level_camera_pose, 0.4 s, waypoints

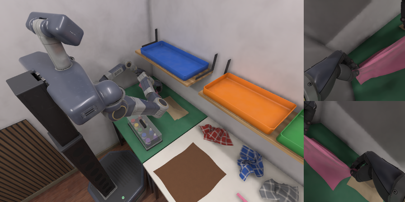R -12 826 975, 4 100 4, 75 -5 66, 0, tips 16 42 123, 21 55 125, 4 54 125, -12 50 122, -28 52 110. L -133 832 1148, 3 100 2, -83 3 -56, 0, tips 16 -36 125, 22 -49 125, 4 -47 126, -13 -47 121, -28 -49 109. Base. Camera 915, -4 69 72, 100 6 0
R497706494504600504575495566000t500500500i500500500m500500500r500500500l500500500 L467708537503600502417503444000t500500500i500500500m500500500r500500500l500500500 B500500500

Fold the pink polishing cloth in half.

R497704493505600504575493565000t501513495i499490497m500497499r500501500l500501500 L466706537503600502417503445000t501481493i498512495m501505496l500499500
